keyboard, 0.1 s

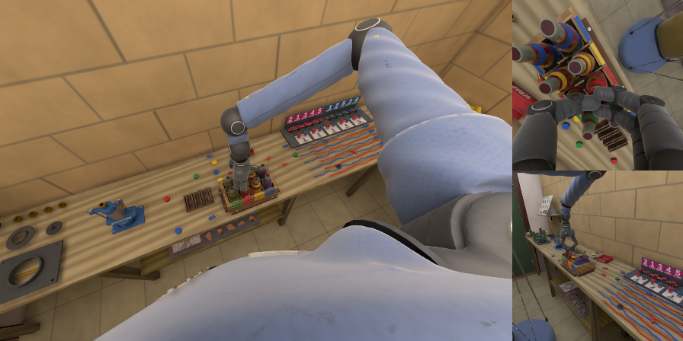R -58 746 408, 0 100 0, -23 0 -97, 0, tips 0 -7 156, 15 3 158, -15 3 158. Base. Head -15 57. Camera 1729, 0 84 54, 100 0 0

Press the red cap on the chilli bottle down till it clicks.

> f3 thumb 0 2 -1 index 0 -2 -1 middle 0 -1 -1
